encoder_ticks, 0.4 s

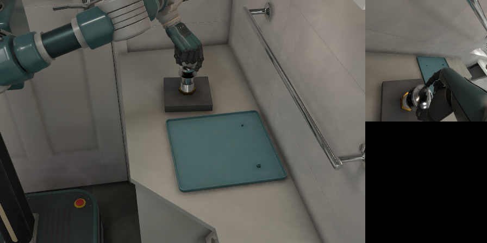R joints 110 1 -114 83 83 -90 123, 570 69 137, -3 0 -100, 71 -70 -2, 36, tips 13 11 124, 14 79 125, 6 45 65, -10 42 58, -22 41 52. Torso joints 628. Base. Camera 378 -1001 879, 12 73 -67, 99 -15 1
3296,2060,746,2990,2994,1027,3449,36,13,11,124,14,79,125,6,45,65,-10,42,58,-22,41,52,628,0,0,2048

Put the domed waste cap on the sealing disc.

3164,1946,864,2676,3048,734,3746,20,17,20,124,15,75,125,6,45,65,-10,42,58,-21,41,52,629,0,0,2048
